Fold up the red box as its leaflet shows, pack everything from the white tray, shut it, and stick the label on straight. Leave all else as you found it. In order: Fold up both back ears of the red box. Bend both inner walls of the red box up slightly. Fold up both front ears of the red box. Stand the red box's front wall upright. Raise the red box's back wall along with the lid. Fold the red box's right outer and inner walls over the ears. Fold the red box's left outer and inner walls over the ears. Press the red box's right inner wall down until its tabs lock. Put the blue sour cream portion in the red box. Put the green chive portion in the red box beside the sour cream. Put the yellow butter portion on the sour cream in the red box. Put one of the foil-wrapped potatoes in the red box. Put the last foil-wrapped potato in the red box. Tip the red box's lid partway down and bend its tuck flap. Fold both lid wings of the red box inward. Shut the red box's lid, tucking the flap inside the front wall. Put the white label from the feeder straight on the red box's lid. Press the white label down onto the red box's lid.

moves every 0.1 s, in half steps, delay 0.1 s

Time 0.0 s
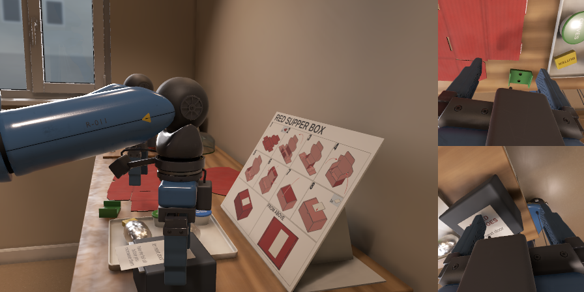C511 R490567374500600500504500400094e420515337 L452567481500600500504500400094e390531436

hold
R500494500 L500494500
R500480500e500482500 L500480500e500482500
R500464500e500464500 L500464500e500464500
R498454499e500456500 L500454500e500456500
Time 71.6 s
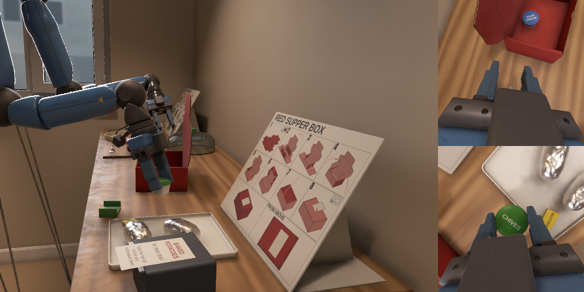C511 R469565469536592489471499404053e369522475 L453550600538570440408520466040e362519595

R475470622502478501500
R475472622500480500500
R473478623500480500500
R472486624502480501500
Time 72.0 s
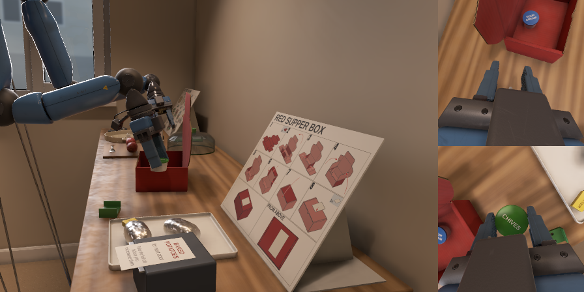C511 R464559496538592494486499401053e366522478 L453550600538570440408520466040e362519595

R470492624501480503500
R470496624501478503500
R470496626502478501500
R468502623502480501500
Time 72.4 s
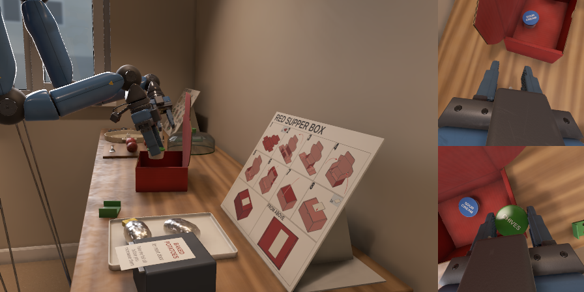C511 R457557523537593500502499400053e368522482 L453550600538570440408520466040e362519595

R471516617502480501500
R476536598500482500500
R487572555
R494596519
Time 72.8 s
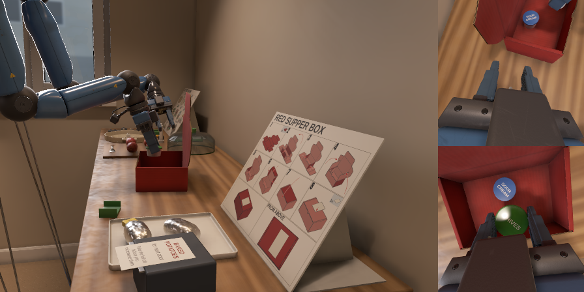C511 R452563546537593505515499401053e371521489 L453550600538570440408520466040e362519595

R497588503
R498566499
R499542497
R498520499
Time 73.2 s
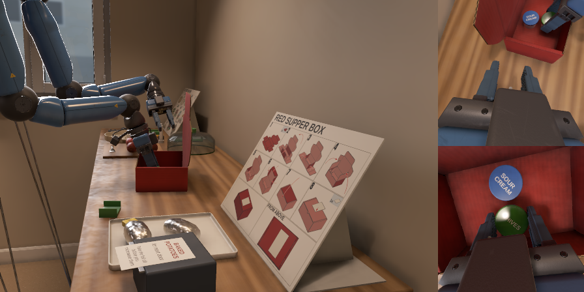C511 R451580547537593505515499401053e371521490 L453550600538570440408520466040e362519595

hold
R500502500
hold
R500500500
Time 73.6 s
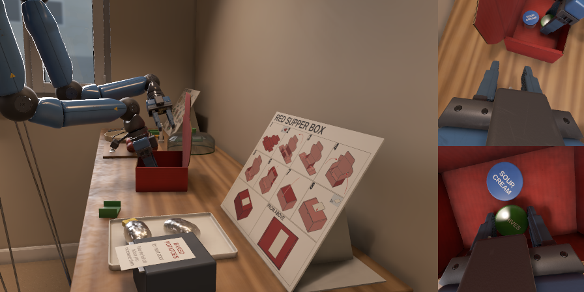C511 R451582547537593505515499401053e371521490 L453550600538570440408520466040e362519595

R500500500502500501510
hold
hold
hold
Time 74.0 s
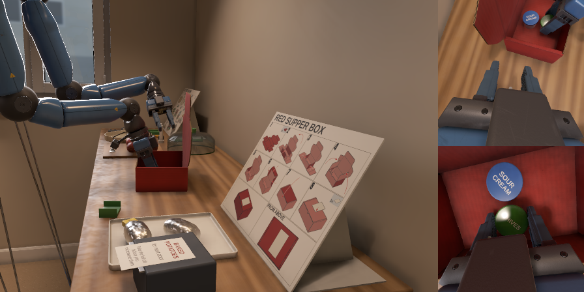C511 R451582547537593506515500401053e371521490 L453550600538570440408520466040e362519595

R498498499
hold
R498486499
R496448500
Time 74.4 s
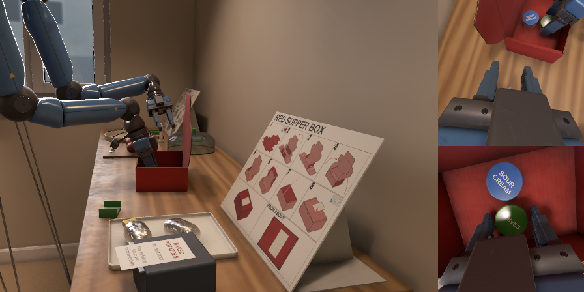C511 R451582547537593506515500401063e371521489 L453550600538570440408520466040e362519595

R493410495
R490388477498506499500
R490396449498516499497
R494442407500530500500
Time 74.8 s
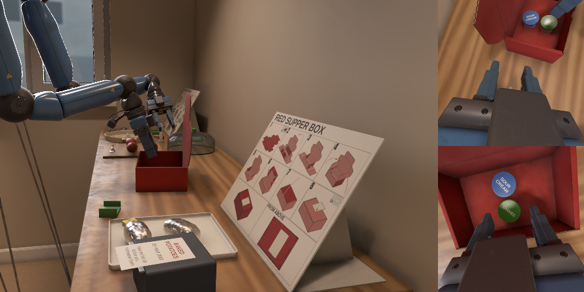C511 R449562543538593504512500401063e369521488 L453550600538570440408520466040e362519595

R497484372500542500500
R498502359500548500500
R497506357497548501497
R498508359497546501500
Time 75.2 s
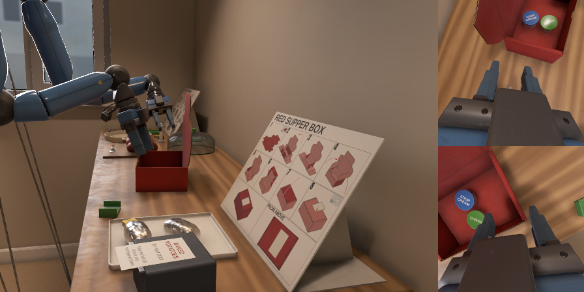C511 R449558516537593493481501402057e362523480 L453550600538570440408520466040e362519595

R500512360498546499497
R501518361498548499500
R505522362498548499500
R510524362498546499500
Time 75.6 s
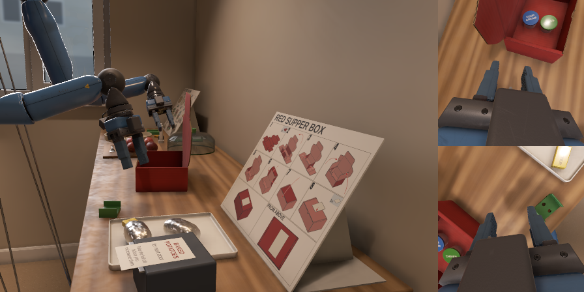C511 R449561485532593481448500414054e355523475 L453550600538570440408520466040e362519595

R510524366498544499500
R509522379498540499500
R506518403497532501497
R502510447497518501500
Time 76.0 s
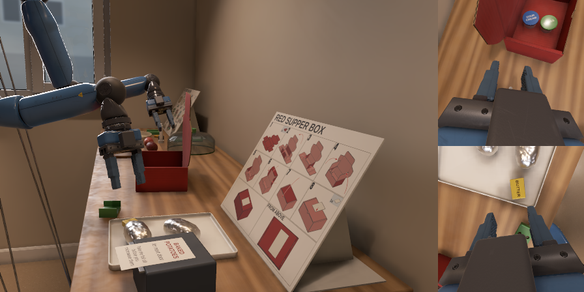C511 R451566458524593472425500434054e357523475 L453550600538570440408520466040e362519595

hold
R500498500498502499500
hold
R500500500
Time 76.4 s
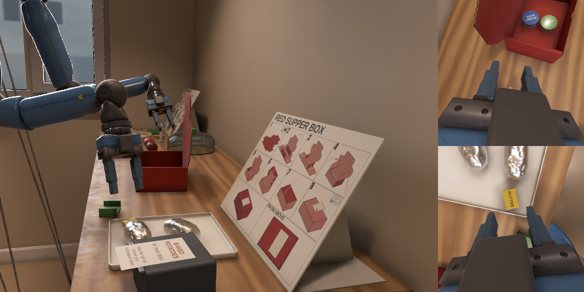C511 R451567454523593470421500439051e359523475 L453550600538570440408520466040e362519595

hold
hold
R508538486500494500500
R517572472501488498500
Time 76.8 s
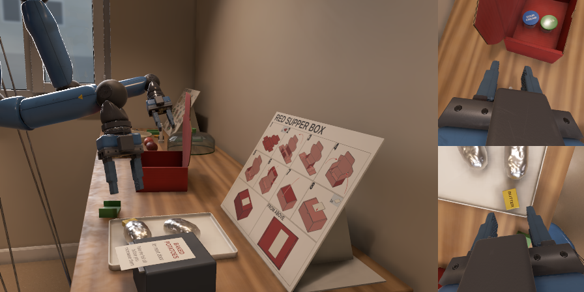C511 R451568454523593470422500438051e359523475 L453550600538570440408520466040e362519595

R519576473
R517566479500498500497
R510540487
hold
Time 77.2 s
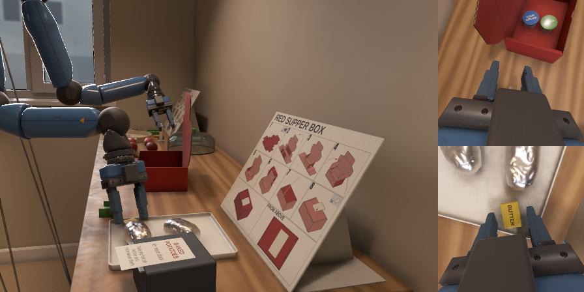C511 R455584449524593472424500434051e361523475 L453550600538570440408520466040e362519595

R500500500
hold
R498500499500500500497
hold
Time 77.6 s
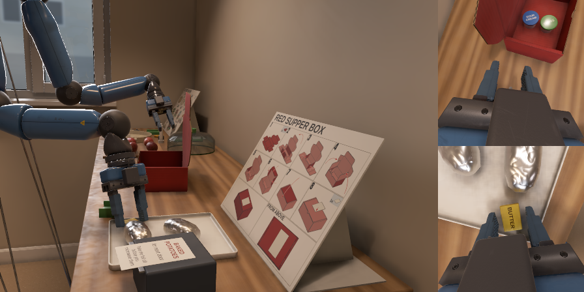C511 R455584448524593472425500434045e362523475 L453550600538570440408520466040e362519595

R500500500500500500497
hold
R500498500500500500497
hold
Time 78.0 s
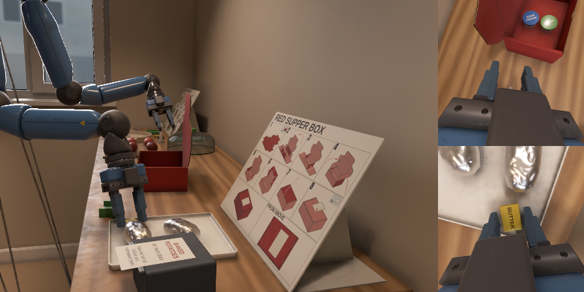C511 R455584448524593472425500434039e362523475 L453550600538570440408520466040e362519595

R500500500501500498497
hold
R500500500500500500497
hold
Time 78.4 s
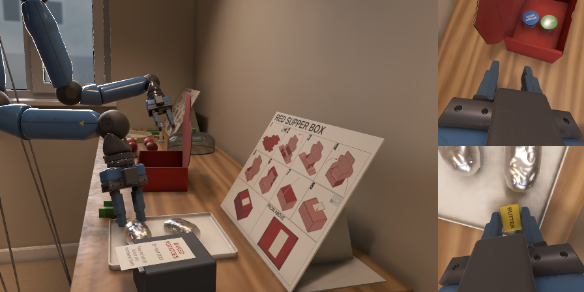C511 R455584448525593472425501434033e362523475 L453550600538570440408520466040e362519595

R500500500500500500497
hold
R498500499500500500497
hold
hold
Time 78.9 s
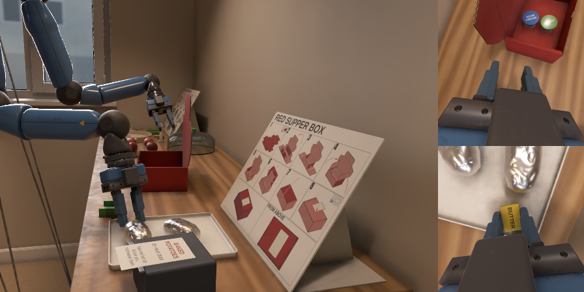C511 R455584448525593472425500434031e362523475 L453550600538570440408520466040e362519595

R500498500
R499468504
R496428509
R489412539500490500500
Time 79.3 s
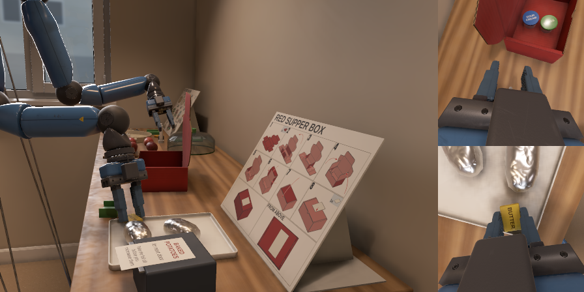C511 R455579449525593472425500434031e361523475 L453550600538570440408520466040e362519595

R484418578500476500500
R483432607499468502500
R484448623499464502500
R484456627502462501500
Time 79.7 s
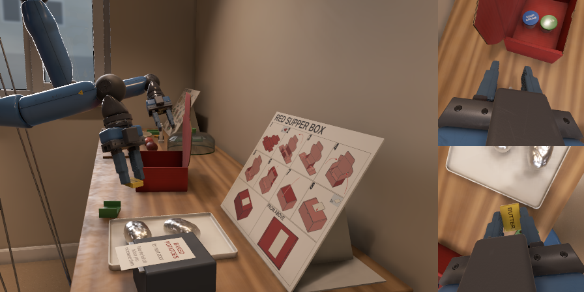C511 R452562467530593476438500422031e357523475 L453550600538570440408520466040e362519595

R482458626502462501500
R491464630502460501500
R503474633502460501500
R516484633500460500500
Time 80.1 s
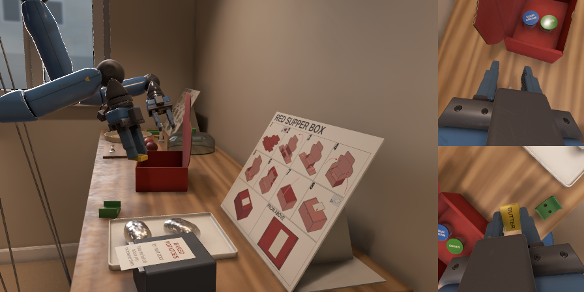C511 R449554496535593486464500407031e356523476 L453550600538570440408520466040e362519595

R526492635500460500500
R530496635502462501500
R530498635502462501500
R531504633502460501500
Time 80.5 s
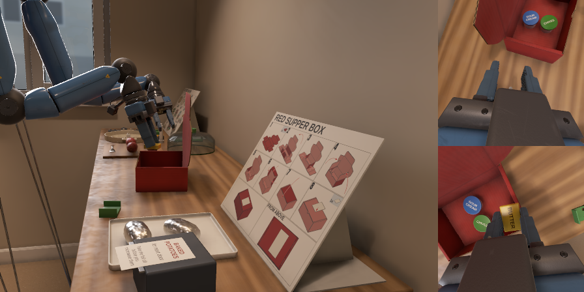C511 R455552525538593497492499400031e368522483 L453550600538570440408520466040e362519595

R534514625502460501500
R535548591502472501500
R534588546
R522598515
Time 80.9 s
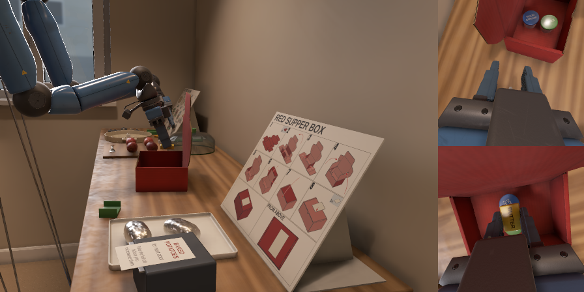C511 R462560548537593505516499401031e379518494 L453550600538570440408520466040e362519595

R509584504
R502558501
R498532499
R497514501
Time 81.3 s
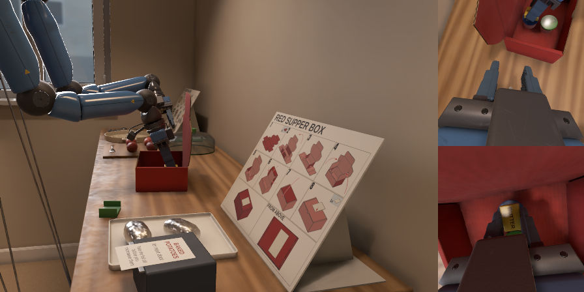C511 R464576549537593506516500401031e381517495 L453550600538570440408520466040e362519595

hold
hold
hold
R501500498500500500510
hold
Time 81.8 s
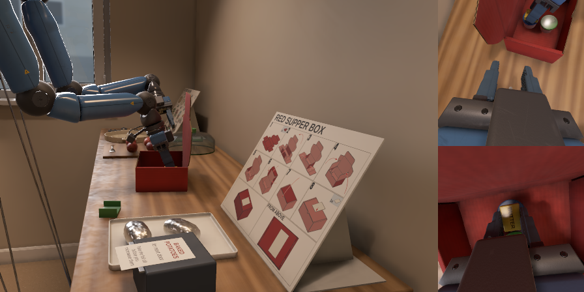C511 R464577549537593506516500401031e380517495 L453550600538570440408520466040e362519595

hold
hold
hold
hold
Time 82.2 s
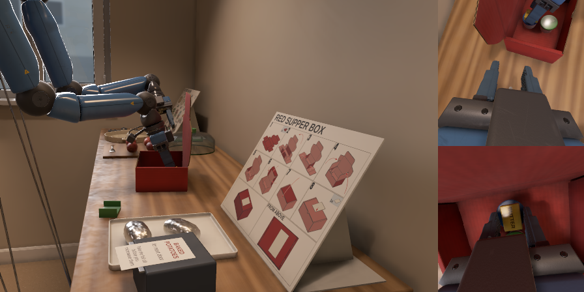C511 R464577549537593506516500401041e380517495 L453550600538570440408520466040e362519595

R500498500
R490472498
R477436497
R468414479500504500500
R463408453500512500529
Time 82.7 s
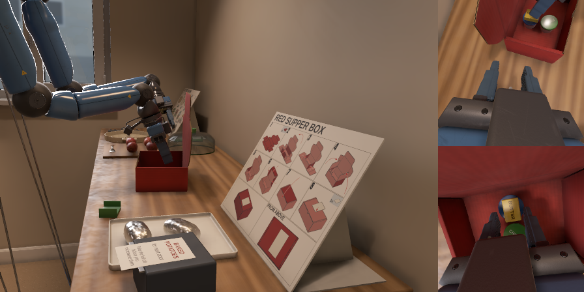C511 R461568548537593506515500401041e378518494 L453550600538570440408520466040e362519595

R468438418500522500500
R478478388500532500500
R486500372499538502500
R488506368497540501500
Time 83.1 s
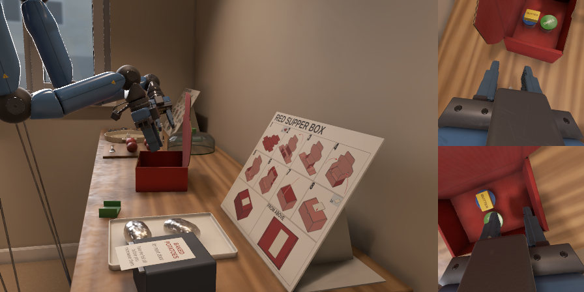C511 R455557528538593500497501400044e370521486 L453550600538570440408520466040e362519595

R489508371498540499500
R489508371498540499500
R493508370498540499500
R500510369500540500500
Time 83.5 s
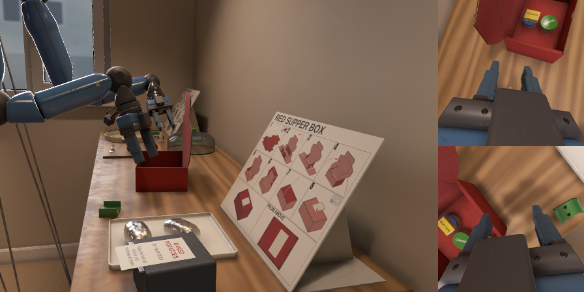C511 R453559499536593488467501406070e361523478 L453550600538570440408520466040e362519595

R507514369499540502500
R513516370497540501500
R517514371498538499500
R514514372498538499500
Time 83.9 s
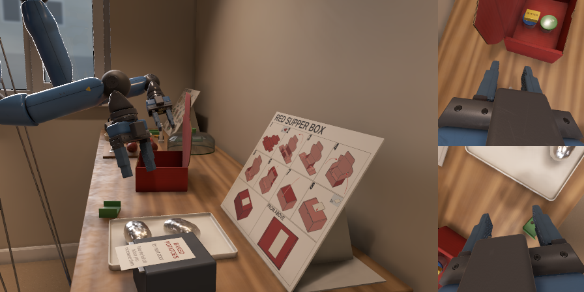C511 R455562471530593479441501419070e359523476 L453550600538570440408520466040e362519595

R515514370498540499500
R515514370498540499500
R512514382497536501500
R511512397497530501500
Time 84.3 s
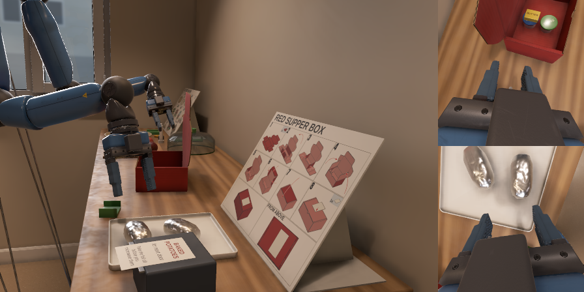C511 R458565443523593471420501440070e366522474 L453550600538570440408520466040e362519595

R508506432498520499500
R504502474
R500498496
hold
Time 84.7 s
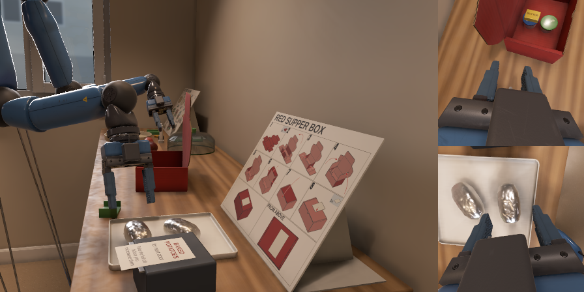C511 R460567431519593468414500450070e372521471 L453550600538570440408520466040e362519595

hold
hold
R511540489500502500500
R519576480500504500500
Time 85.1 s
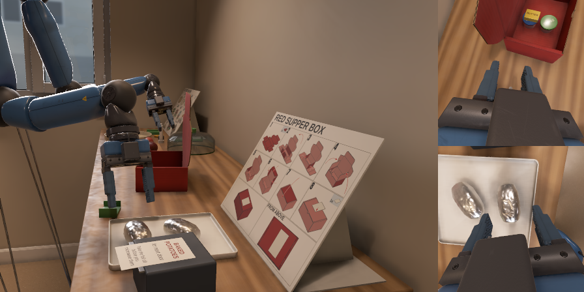C511 R460567431519593468414500450070e371522471 L453550600538570440408520466040e362519595

R518578477
R513564477500500500497
R506538485
R501512496
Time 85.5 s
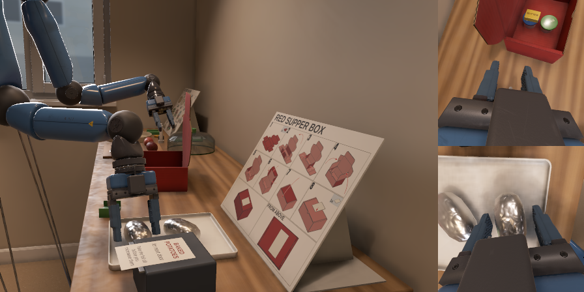C511 R463583426518593467413500451070e376520469 L453550600538570440408520466040e362519595

hold
R499500502500500500497
R500500500
R500500500500500500497
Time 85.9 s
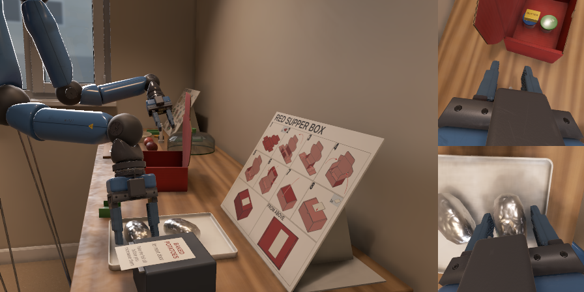C511 R463584426518593467413500451064e377520469 L453550600538570440408520466040e362519595

hold
R498500499500500500497
hold
R500498500500500500497
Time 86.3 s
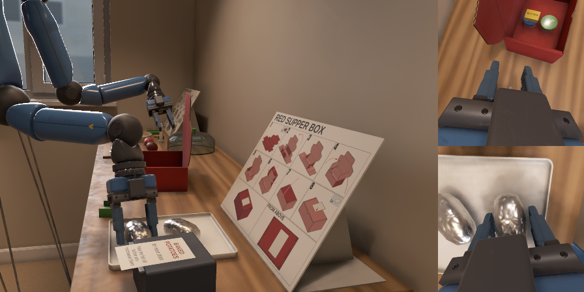C511 R463584426518593467413500451058e377520469 L453550600538570440408520466040e362519595

hold
R500500500500500500497
hold
R500500500500500500497
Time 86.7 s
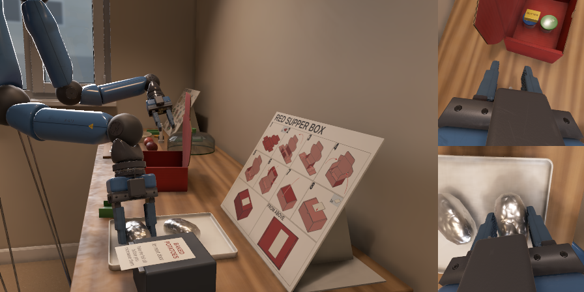C511 R463584426518593467413500451052e377520469 L453550600538570440408520466040e362519595

hold
R500500500500500500497
hold
R500498500
R499468504
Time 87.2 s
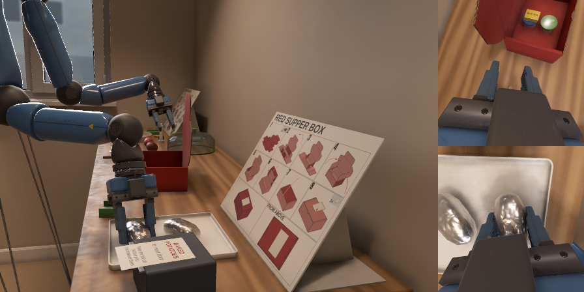C511 R463584426518593467413500451048e377520469 L453550600538570440408520466040e362519595

R496426511
R490416546500488500500
R484434590500472500500
R479456619500460500500
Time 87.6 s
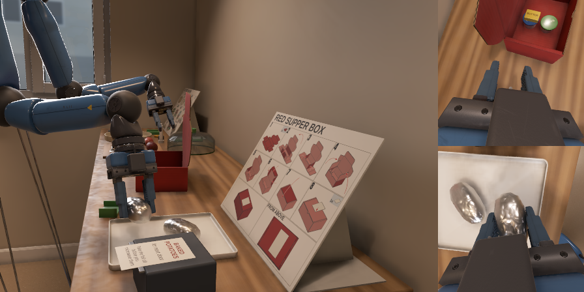C511 R462570434520593469416500445048e374521471 L453550600538570440408520466040e362519595

R478472631500456500500
R479480634500456500500
R479482634500454500500
R481482634502454501500
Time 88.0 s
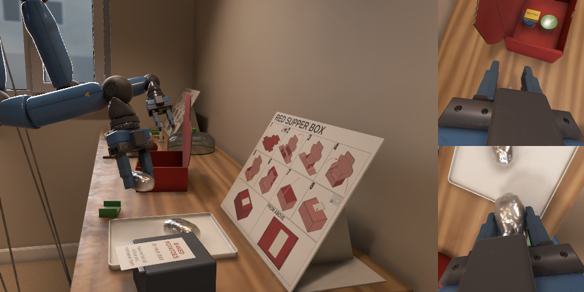C511 R457564462530593476439499421048e362523475 L453550600538570440408520466040e362519595

R480482636502454501500
R485482636502454501500
R494484635502454501500
R510488637502454501500
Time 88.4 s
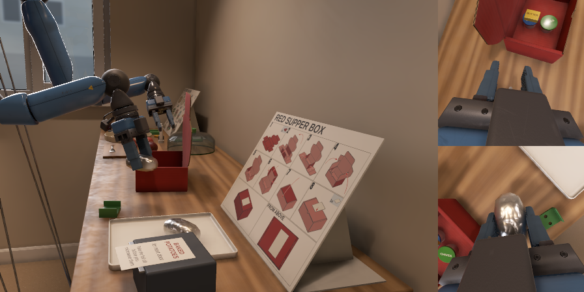C511 R454560492536593488470499405048e358523476 L453550600538570440408520466040e362519595

R525492637502454501500
R536498632502454501500
R535508630502452501500
R524544596503466499500
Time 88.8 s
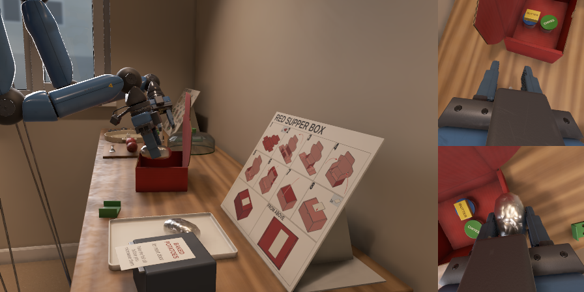C511 R459559522537593501504499400048e368522482 L453550600538570440408520466040e362519595

R511588548501486498500
R502600516
R499584502
R498556499
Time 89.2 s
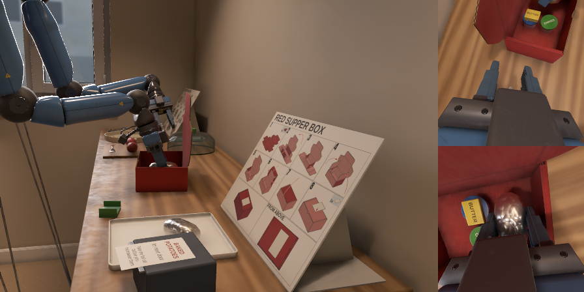C511 R462577531537593505515499401048e373521486 L453550600538570440408520466040e362519595

R498532499
R499514502
hold
hold
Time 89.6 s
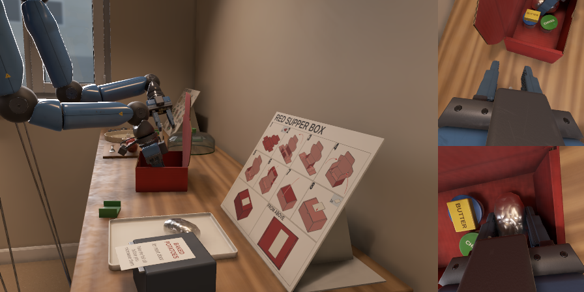C511 R462584531537593505515500401048e373521486 L453550600538570440408520466040e362519595

R498498499
hold
hold
R500500500502500501510
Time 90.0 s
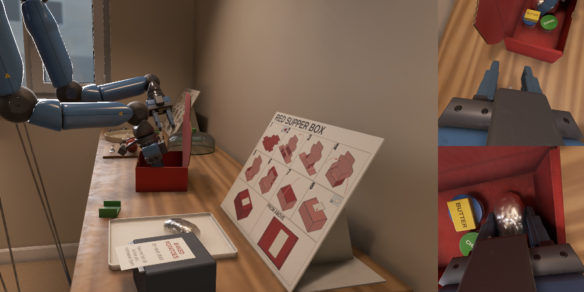C511 R462584531537593505515500401048e372521486 L453550600538570440408520466040e362519595

hold
hold
hold
R498488499
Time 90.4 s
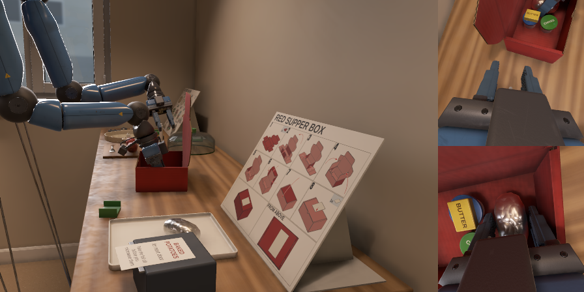C511 R462584531537593506515501401058e373521486 L453550600538570440408520466040e362519595

R496452499
R494416498
R493392491
R495394470498504499515
